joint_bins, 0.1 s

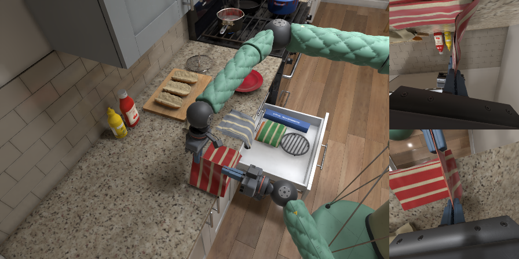R joints 93 26 -96 85 94 -74 -97, 895 -2 569, 9 18 -98, 41 89 20, 3. L joints 37 38 -54 121 -19 -44 -132, 792 45 569, 92 -39 1, 37 87 31, 3. Torso joints 719. Base. Camera 805 517 1366, 11 -64 -76, -99 -7 -8

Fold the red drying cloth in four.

124 134 130 134 124 133 128 11 128 126 124 127 123 127 123 1 133 128 128 128
